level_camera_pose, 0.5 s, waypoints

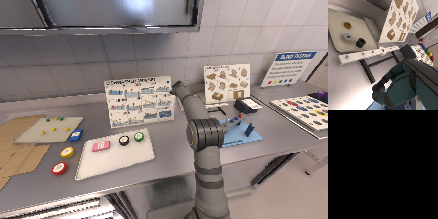R 156 467 607, 0 100 0, 85 0 53, 6, tips 13 26 104, 13 53 105, 5 38 53. Base. Camera 565, 0 61 80, 100 0 0
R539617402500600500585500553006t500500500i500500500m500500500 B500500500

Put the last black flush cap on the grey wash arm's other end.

R539617402500600501585499553000t502509497i501491497 B505383500
